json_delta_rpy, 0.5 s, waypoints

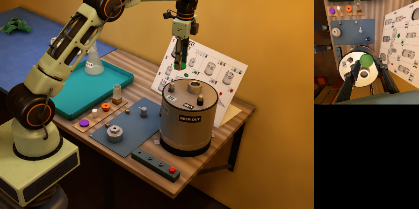R 630 -116 1107, 0 -1 -100, 97 22 -1, 48. Base. Camera -428 -765 1813, 65 46 -60, 60 -79 5

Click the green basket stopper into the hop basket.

{"arm": {"position": {"x": -13.3, "y": -78.5, "z": -8.2}, "rotation": {"roll": 0.0, "pitch": -0.2, "yaw": 16.9}, "grip": 0.25}, "base": {"forward": 0.0, "left": -0.1, "turn_left": 0.0}}
